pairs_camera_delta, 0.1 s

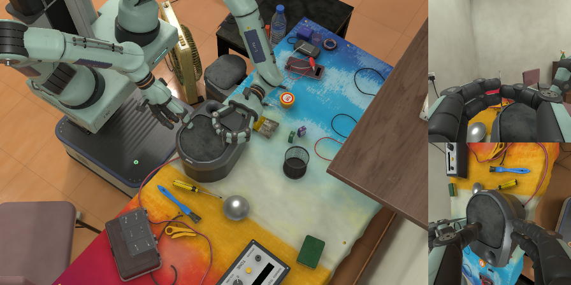R -117 -68 1692, 49 65 59, -68 -14 72, 60, tips 0 -48 183, 15 35 181, -15 34 180. L 29 -18 1613, -55 72 -42, -83 -47 29, 0, tips 0 11 158, 15 -7 160, -15 -7 160. Camera 2341, -4 -46 -89

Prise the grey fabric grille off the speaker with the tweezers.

R: position x=+0 y=+0 z=+0 grip=-6 thumb thumb_x=+0 thumb_y=+5 thumb_z=-1 index index_x=+0 index_y=-2 index_z=-1 middle middle_x=+0 middle_y=-2 middle_z=-1 | L: position x=+0 y=+1 z=+1 thumb thumb_x=+0 thumb_y=-23 thumb_z=-17 index index_x=+0 index_y=+21 index_z=-17 middle middle_x=+0 middle_y=+19 middle_z=-12
